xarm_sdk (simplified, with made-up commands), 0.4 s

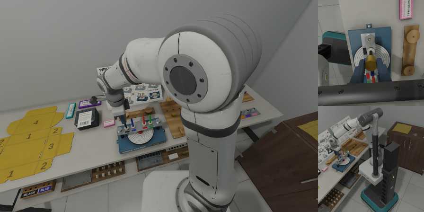R 368 324 1054, 1 0 -100, 96 26 1, 25. Base. Camera 3 150 1544, 68 0 -74, 0 -100 0
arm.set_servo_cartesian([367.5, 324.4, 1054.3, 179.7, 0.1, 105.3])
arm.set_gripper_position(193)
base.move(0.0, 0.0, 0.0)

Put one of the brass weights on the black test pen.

arm.set_servo_cartesian([365.6, 325.5, 1045.8, 179.7, 0.1, 105.3])
arm.set_gripper_position(133)
base.move(-0.2, 0.0, 0.0)
